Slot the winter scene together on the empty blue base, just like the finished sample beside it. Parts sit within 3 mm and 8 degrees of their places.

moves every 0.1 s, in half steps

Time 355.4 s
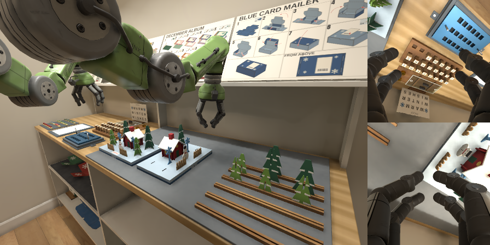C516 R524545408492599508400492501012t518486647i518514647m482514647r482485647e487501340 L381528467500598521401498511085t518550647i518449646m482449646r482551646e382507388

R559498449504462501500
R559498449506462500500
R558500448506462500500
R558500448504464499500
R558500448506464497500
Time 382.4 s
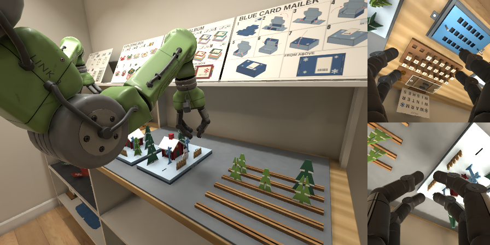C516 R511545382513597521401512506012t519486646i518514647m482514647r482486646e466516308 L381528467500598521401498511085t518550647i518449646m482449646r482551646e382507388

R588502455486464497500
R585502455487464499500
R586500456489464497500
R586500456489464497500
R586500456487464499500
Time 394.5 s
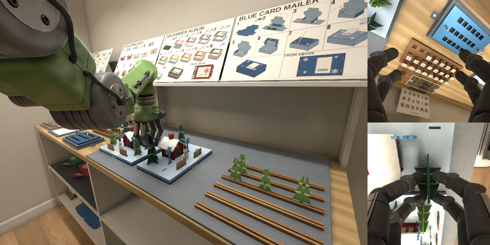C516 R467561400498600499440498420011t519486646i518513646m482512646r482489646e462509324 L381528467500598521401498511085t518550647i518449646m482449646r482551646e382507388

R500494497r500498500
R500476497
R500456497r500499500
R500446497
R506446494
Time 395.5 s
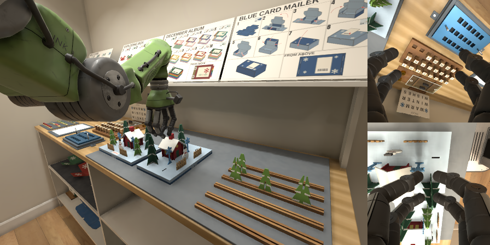C516 R483547390497600500440498420012t519485646i518514647m482514646r482486646e465504318 L381528467500598521401498511085t518550647i518449646m482449646r482551646e382507388

R597502439
R596500440
R595502439
R596502438500500497500
R597502439
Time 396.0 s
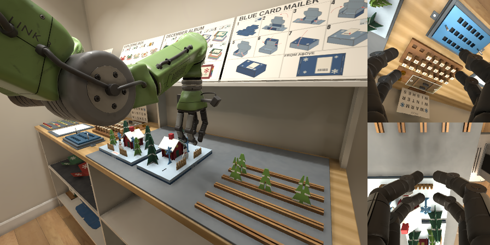C516 R506548376498600500439498421012t519485646i518514647m482514646r482486646e469503312 L381528467500598521401498511085t518550647i518449646m482449646r482551646e382507388

R599502438
R597502439499502496500
R597500439
R597502439
R597504439
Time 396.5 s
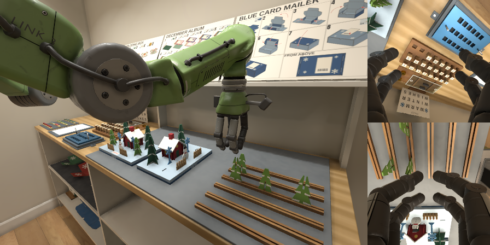C516 R535548359499600500438499421012t519485646i518514647m482514646r482486646e476501312 L382528467500598521401498511085t518550647i518449646m482449646r482551646e382507388

R596506440
R596512440
R592518442500502497500
R578520450
R558518462
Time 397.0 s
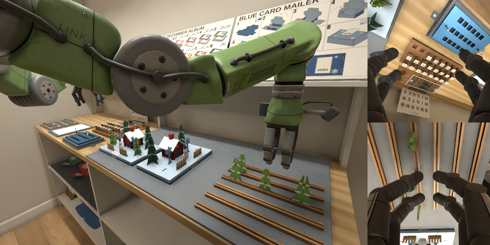C516 R559552344499600500438499422012t519485646i518514647m482514646r482486646e490500312 L382528467500598521401498511085t518550647i518449646m482449646r482551646e382507388

R532510479
hold
hold
hold
hold
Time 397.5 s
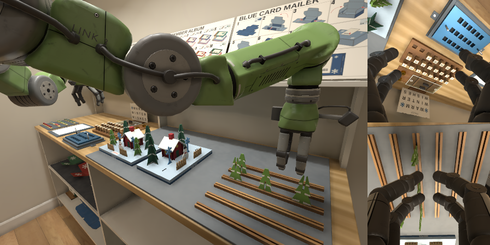C516 R563554342500600500438500422012t519485646i518514647m482514646r482486646e493500312 L382528467500598521401498511085t518550647i518449646m482449646r482551646e382507388

hold
hold
R499500501
hold
R499498499
hold
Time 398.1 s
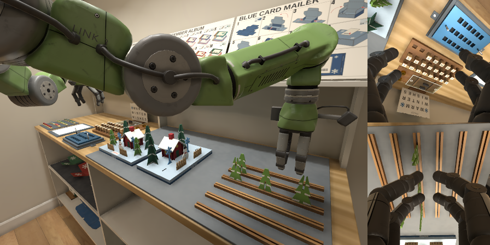C516 R563554342500600500438500422012t519485646i518514647m482514646r482486646e492500312 L382528467500598521401498511085t518550647i518449646m482449646r482551646e382507388

hold
R516504507
R533514515
R533528515
R523542508
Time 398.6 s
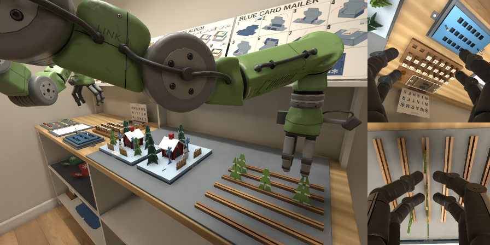C516 R569558345499600499438499422012t519485646i518514647m482514646r482486646e498500315 L382528467500598521401498511085t518550647i518449646m482449646r482551646e382507388

R510552504501498499500
R501556499
R497556497
R497552497
R499540499
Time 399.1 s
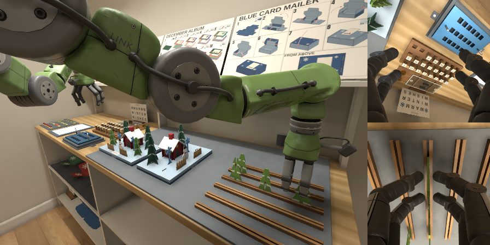C516 R570573345500600500438500421012t519485646i518514647m482514646r482486646e499503315 L381528467500598521401498511085t518550647i518449646m482449646r482551646e382507388

R499526499
R499514499
hold
hold
Rt500502500i500497500m500498500r500502500
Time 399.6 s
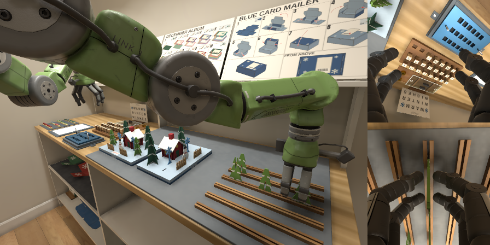C516 R570576345500600500438500421012t519485646i518514647m482514646r482486646e499504315 L382528467500598521401498511085t518550647i518449646m482449646r482551646e382507388

Rt500505500i500495500m500496500r500504500
Ri500495500r500505500
Rt500505500i500495500m500496500r500505500
Rt500505500i500495500m500496500r500505500
Rt500505500i500495500m500496500r500505500
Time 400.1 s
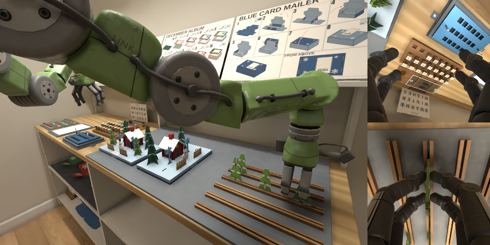C516 R570576345500600500438500421000t519492647i518508647m482508646r482493647e499504315 L382528467500598521401498511085t518550647i518449646m482449646r482551646e382507388

Rt500499500i500499499m500496500r500504500
Rt500507496i500488494m500492496r500509496
Rt500520489i500471483m500475485r500526484
Rt500530480i500459469m500462470r500538469
Rt500532478i500457465m500459467r500541466
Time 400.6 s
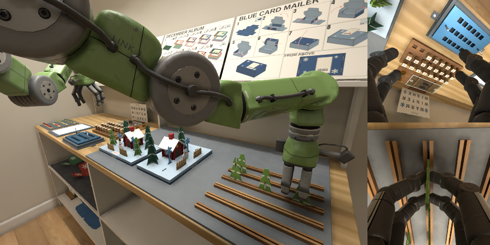C516 R570576345500600500438500421000t519494646i518506646m482505645r482496645e499505315 L382528467500598521401498511085t518550647i518449646m482449646r482551646e382507388

Rm500460468r500540467
hold
R499492499
R499484499
R497464500500496500500
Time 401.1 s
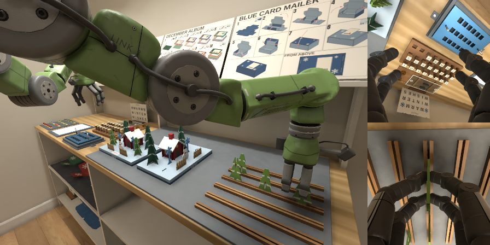C516 R570574345500600500438500421000t519494646i518506646m482505645r482496645e499504315 L382528467500598521401498511085t518550647i518449646m482449646r482551646e382507388

R493444501501488501500
R476432507501476501500
R453434516503466503500e472480497 Le501502501
R432452526503462503500
R418474531501462504500
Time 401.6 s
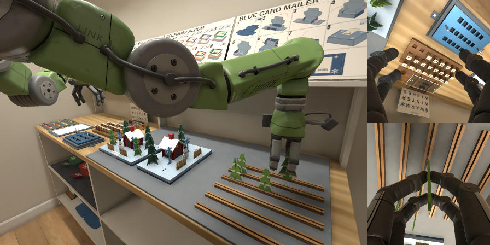C516 R559559349499600502461502408000t519494646i518506646m482505645r482496645e492501314 L382528467500598521401498511085t518550647i518449646m482449646r482551646e382507388

R411492533501460504500
R412496534504460504500
R411500533504462504500
R411502533503462503500
R410502534503460503500
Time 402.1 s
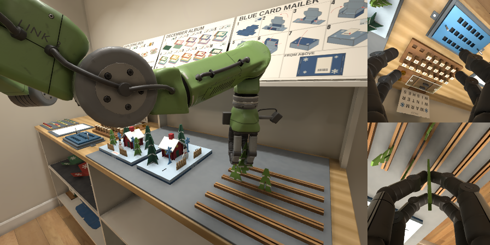C516 R535558359497600503496503400000t519494645i518506646m482505645r482496645e477503311 L382528467500598521401498511085t518550647i518449646m482449646r482551646e382507388

R410500534504460504500
R411500533506462503500
R412500534506462503500
R412500534506462503500
R411500533506462503500
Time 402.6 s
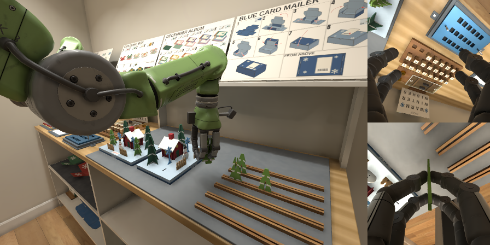C516 R511558368494600506531507405000t519494645i518506646m482505645r482496645e467504307 L381528467500598521401498511085t518550647i518449646m482449646r482551646e382507388

R411500533506462503500
R412500531506460503500
R414500533507460501500
R414504533507462501500
R417518530506462503500
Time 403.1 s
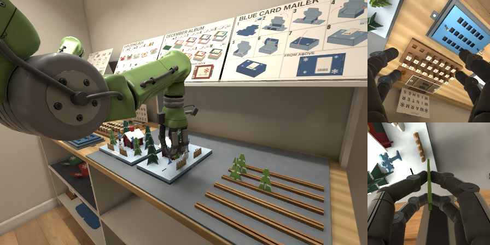C516 R488559377491599507563511423000t519494645i518506646m482505645r482496645e462504303 L381528467500598521401498511085t518550647i518449646m482449646r482551646e382507388

R425534527506464500500
R451546518506470500500
R475548509504478501500
R493534501504488501500
R499516499
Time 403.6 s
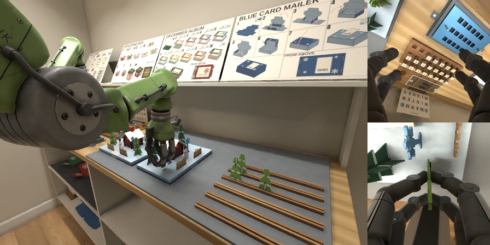C516 R478569381489599508578513438000t519494645i518506646m482505645r482496645e461508303 L381528467500598521401498511085t518550647i518449646m482449646r482551646e382507388

R501504499
hold
hold
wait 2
R500506497499496499500
R500512497497492497500
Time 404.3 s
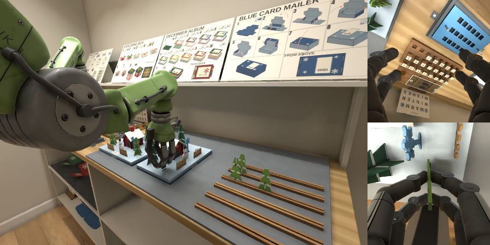C516 R479570381490599508579513440000t519494645i518506646m482505645r482496645e461508303 L381528467500598521401498511085t518550647i518449646m482449646r482551646e382507388

R500512500497494497500
R501508499
hold
R501502496
R503502494
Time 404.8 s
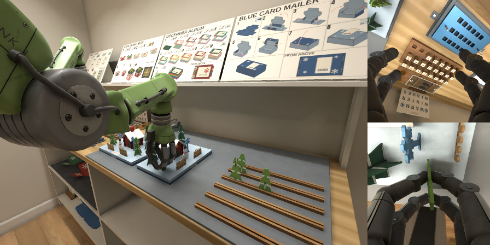C516 R479572381491599507580512441000t519494645i518506646m482505645r482496645e461508304 L381528467500598521401498511085t518550647i518449646m482449646r482551646e382507388

R504502493
R504502493
R504502493
R501502496t499530480i501456465
R499502499499500499500
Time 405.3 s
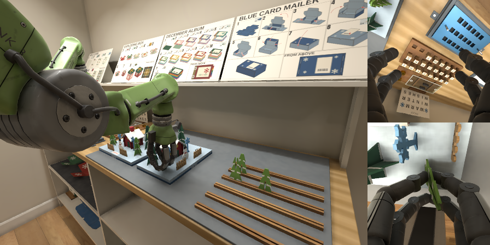C516 R480572380490599507580512441000t519495645i518506646m482505645r482496645e461508303 L381528467500598521401498511085t518550647i518449646m482449646r482551646e382507388

R493502504491500489500
R487502507484500482500
R490502507489500486500
hold
R499498499
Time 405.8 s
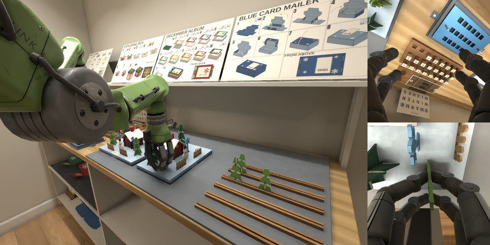C516 R478573382500600499580499440000t518495645i518506646m482505645r482496645e462508307 L382528467500598521401498511085t518550647i518449646m482449646r482551646e382507388

hold
hold
hold
R499500501497502497500
R497504503494504494500
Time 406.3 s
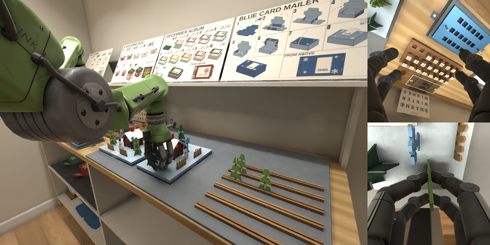C516 R478573382501600498580497440000t518495645i518506646m482505645r482496645e462508307 L381528467500598521401498511085t518550647i518449646m482449646r482551646e382507388

R497506500
R499508499499500499500t500523486i501464475m500468478r500532477
Rt500508496i500486494m500488494r500512494
R500502497t500499500i500500501m500500501r500499500
Rt500499500i500501500m500501500
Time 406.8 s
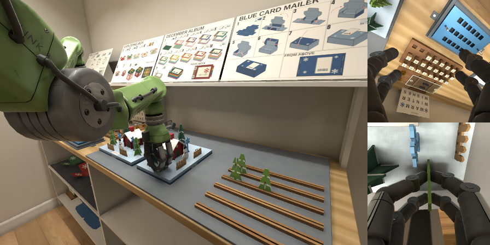C516 R478574382503600496579495439000t518493646i518508647m482507646r482494646e462508309 L381528467500598521401498511085t518550647i518449646m482449646r482551646e382507388

Rt500499500i500501500m500501500r500499500
Rt500498499i500501499m500502499r500499499
Rt500495500i500506499m500504500r500495500
Rt500493500i500506499m500505500r500494500
Rt500496501m500505501r500495501
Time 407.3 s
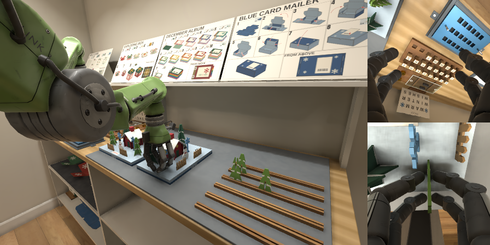C516 R478574382503600496579496439012t518486646i518514646m482511646r482489646e462508309 L381528467500598521401498511085t518550647i518449646m482449646r482551646e382507388

Ri500502500r500497501
R500496497m500502501r500498501
R500476497
R500454497
R501444499r500499500
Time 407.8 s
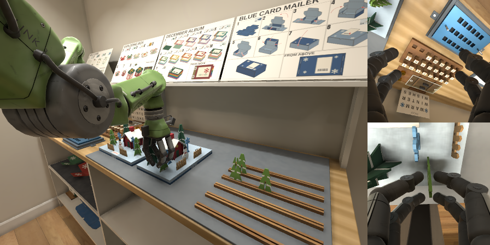C516 R478568382503600496579496439013t518486646i518515646m482514647r482486647e462507308 L381528467500598521401498511085t518550647i518449646m482449646r482551646e382507388

R500444497
R499444499
R503448497500502500500
R514458494503514503500
R527472490506528508500
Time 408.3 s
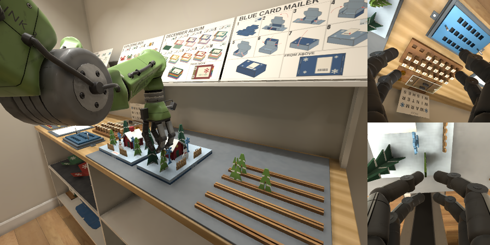C516 R480555381501600498575498434013t518486646i518515646m482514647r482486647e462502308 L381528467500598521401498511085t518550647i518449646m482449646r482551646e382507388

R537482489509534511500
R542490486509536511500
R544494484507536513500
R541496484507536513500
R542496486506534514500
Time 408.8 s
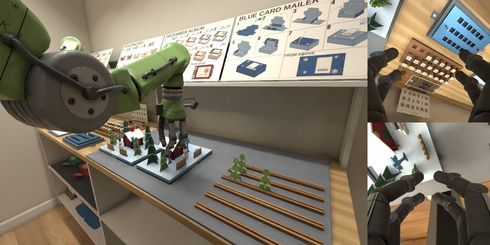C516 R489553379491599506551510415013t518486646i518515646m482514647r482486647e463503306 L382528467500598521401498511085t518550647i518449646m482449646r482551646e382507388

R542498486506534514500
R542498486504536513500
R542496486503536514500
R544496484503534517500
R542498486503534517500
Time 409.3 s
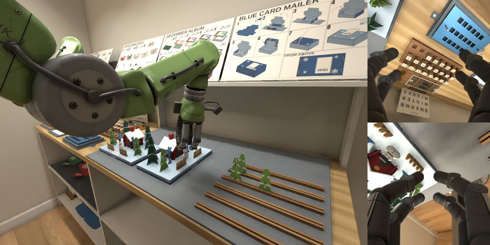C516 R502552376479596516516519403013t518486646i518515646m482514647r482486647e466504307 L381528467500598521401498511085t518550647i518449646m482449646r482551646e382507388

R542498486501534516500
R542496486500534517500
R542498486500534517500
R542498486500534517500
R542498486499534518500
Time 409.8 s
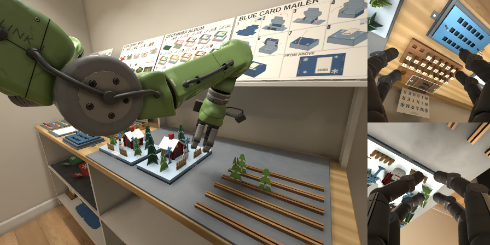C516 R513552373469592524481519404013t518486646i518515646m482514647r482486647e472505309 L382528467500598521401498511085t518550647i518449646m482449646r482551646e382507388

R542498486497532520500
R542500486496532521500
R542498486497532520500
R541498484496532521500
R541500484496530521500
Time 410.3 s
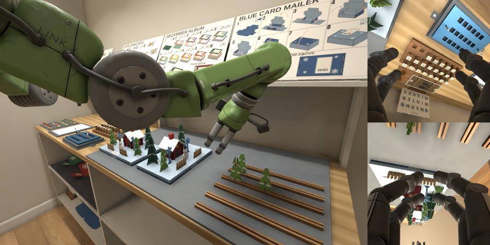C516 R524551370460586532451509413013t518486646i518515646m482514647r482486647e481504312 L382528467500598521401498511085t518550647i518449646m482449646r482551646e382507388

R541500487496530521500
R537498489496526518500
R523498491497516511500
hold
hold
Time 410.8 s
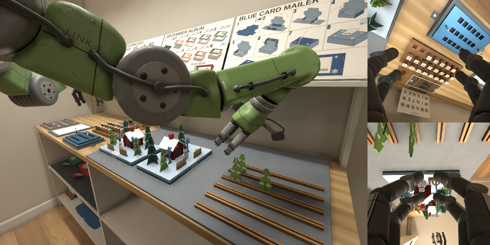C516 R531551368455582536438500422013t518486646i518515646m482514647r482486647e489503312 L382528467500598521401498511085t518550647i518449646m482449646r482551646e382507388

R497498497500500500500
hold
hold
R514510506e514492508 Le501502501
R527520513
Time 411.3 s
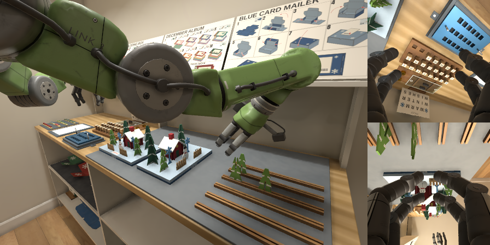C516 R532553369455582536438500422013t518486646i518515646m482514647r482486647e490502313 L381528467500598521401498511085t518550647i518449646m482449646r482551646e382507388

R531526514
R527532513
R516540507
R506548500500502497500
R500550497e500524500
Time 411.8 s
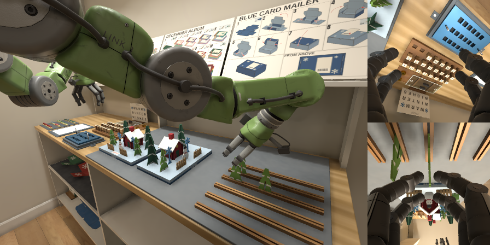C516 R537564372455582536438500422013t518486646i518515646m482514647r482486647e496503316 L382528467500598521401498511085t518550647i518449646m482449646r482551646e382507388

R497544497
R499532499
R500522497
R500512497
hold
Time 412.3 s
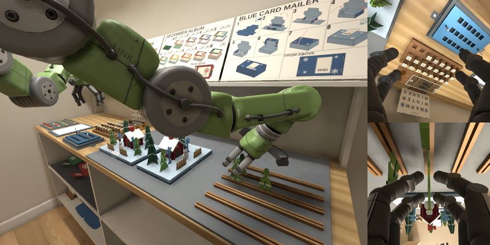C516 R537571371455582536437500422013t518486646i518515646m482514647r482486647e496509316 L382528467500598521401498511085t518550647i518449646m482449646r482551646e382507388

hold
Rt500502500i500498500m500497500r500503500e501510501 Le501498501
Rt500504500i500496500m500495500r500505500
Rt500504500m500495500r500505500
Rt500504500i500496500m500495500r500505500
